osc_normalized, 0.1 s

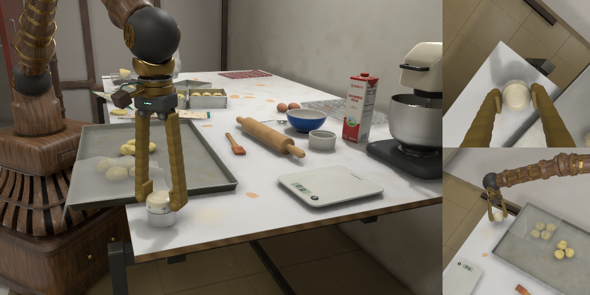R 967 -444 60, 0 0 -100, -100 -2 0, 60. Camera 1364 -984 418, -41 84 -35, 90 44 1

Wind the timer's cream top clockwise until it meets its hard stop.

[0.002, 0.001, -0.001, -0.003, -0.005, -0.267, 0.33]
